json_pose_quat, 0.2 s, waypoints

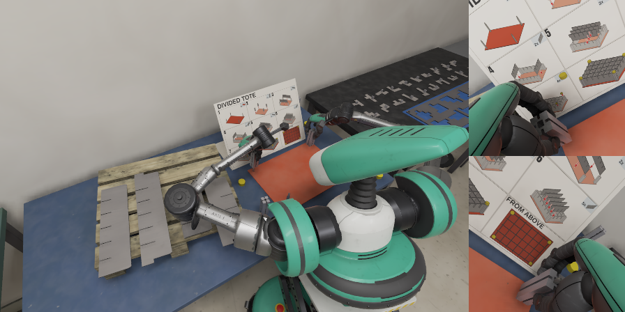R 610 -156 72, 5 1 -100, 96 29 5, 21, tips 15 27 124, 24 63 126, 6 63 125, -10 43 56, -22 42 51. L 515 158 108, 0 -14 -99, -96 -28 4, 22, tips 15 -28 124, 23 -64 125, 6 -65 125, -10 -43 56, -22 -42 51. Base. Camera -164 418 858, 67 -17 -72, -25 -97 -1
{"right": {"position": [0.610, -0.156, 0.072], "rotation": [0.018, 0.595, 0.803, 0.019], "gripper": 0.021, "thumb": [0.015, 0.027, 0.124], "index": [0.024, 0.063, 0.126], "middle": [0.006, 0.063, 0.125], "ring": [-0.010, 0.043, 0.056], "little": [-0.022, 0.042, 0.051]}, "left": {"position": [0.515, 0.158, 0.108], "rotation": [0.058, 0.799, -0.597, 0.042], "gripper": 0.022, "thumb": [0.015, -0.028, 0.124], "index": [0.023, -0.064, 0.125], "middle": [0.006, -0.065, 0.125], "ring": [-0.010, -0.043, 0.056], "little": [-0.022, -0.042, 0.051]}, "base": [0.000, 0.000, 0.000]}

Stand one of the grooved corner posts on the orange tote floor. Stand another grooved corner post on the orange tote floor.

{"right": {"position": [0.610, -0.157, 0.071], "gripper": 0.007, "thumb": [0.015, 0.039, 0.121], "index": [0.023, 0.058, 0.124], "middle": [0.006, 0.057, 0.123]}, "left": {"position": [0.514, 0.158, 0.083], "rotation": [0.062, 0.800, -0.595, 0.045], "gripper": 0.007, "thumb": [0.016, -0.038, 0.121], "index": [0.023, -0.060, 0.124], "middle": [0.006, -0.060, 0.124], "little": [-0.021, -0.041, 0.051]}}
